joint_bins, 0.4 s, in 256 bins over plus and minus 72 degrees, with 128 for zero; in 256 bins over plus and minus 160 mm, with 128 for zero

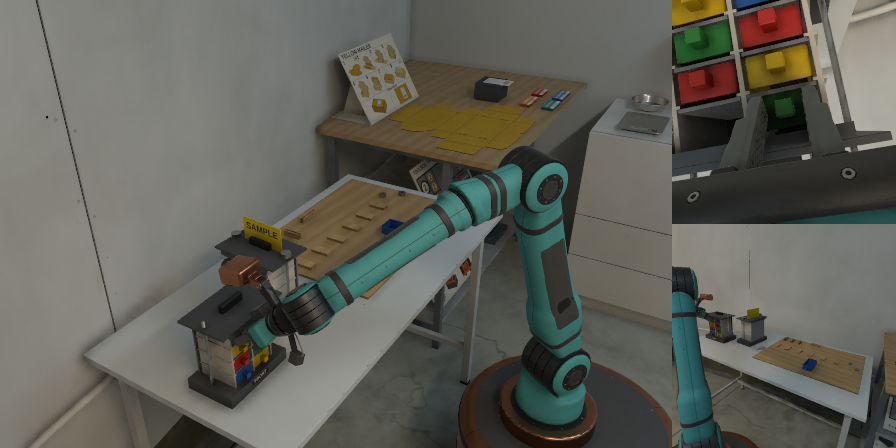R joints -37 12 100 -58 52 89, 782 357 161, 73 -28 -62, 36 93 0, 30. Base. Camera 350 1400 1045, 18 -86 -48, -98 -20 -2

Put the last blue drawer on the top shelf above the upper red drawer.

127 119 137 128 129 129 69 128 128 128
